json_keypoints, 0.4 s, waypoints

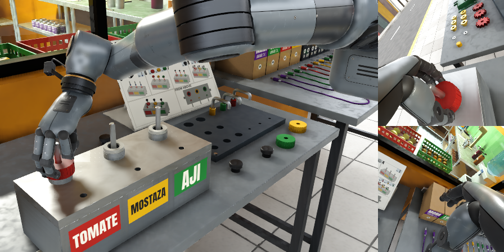R 431 -396 466, -1 0 -100, 90 -43 -1, 96, tips 17 -13 122, 29 106 123, 6 107 125, -18 107 121. L 496 529 158, 0 2 -100, 34 -94 -2, 48, tips 17 -15 124, 27 -81 125, 6 -78 125, -13 -40 59. Base. Camera -66 907 543, 51 -74 -43, -82 -58 3
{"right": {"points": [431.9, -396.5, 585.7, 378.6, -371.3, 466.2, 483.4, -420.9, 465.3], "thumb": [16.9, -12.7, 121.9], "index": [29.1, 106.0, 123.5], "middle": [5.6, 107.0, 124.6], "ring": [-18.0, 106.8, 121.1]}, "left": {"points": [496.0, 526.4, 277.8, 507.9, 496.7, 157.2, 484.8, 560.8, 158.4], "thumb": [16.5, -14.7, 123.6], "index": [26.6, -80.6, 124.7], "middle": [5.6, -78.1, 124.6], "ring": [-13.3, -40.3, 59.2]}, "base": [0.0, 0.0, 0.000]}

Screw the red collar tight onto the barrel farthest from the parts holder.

{"right": {"points": [432.3, -396.7, 586.3, 379.1, -371.6, 466.7, 484.0, -421.2, 465.9]}, "left": {"points": [493.8, 528.3, 278.5, 483.0, 506.6, 158.0, 509.7, 552.7, 159.1], "thumb": [18.0, -30.3, 121.6], "index": [25.7, -72.1, 124.0], "middle": [5.6, -68.6, 122.6], "ring": [-13.3, -41.4, 57.5]}, "base": [0.1, 0.1, -0.001]}
